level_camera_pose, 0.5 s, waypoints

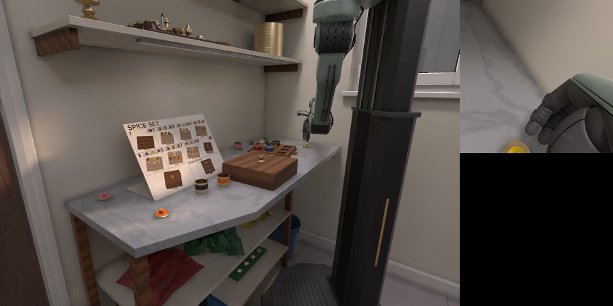R 509 343 1594, 0 100 -1, 15 1 99, 31, tips 20 31 149, 31 81 150, 8 81 150, -14 48 80. Base. Camera 402, 0 27 96, 100 0 0
R627586649500600499515501599031t500500500i500500500m500500500r500500500 B500500500

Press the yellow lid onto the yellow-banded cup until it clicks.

R627594649500600500515501599011t500510500i500488500m501490500r500500499 B500500501
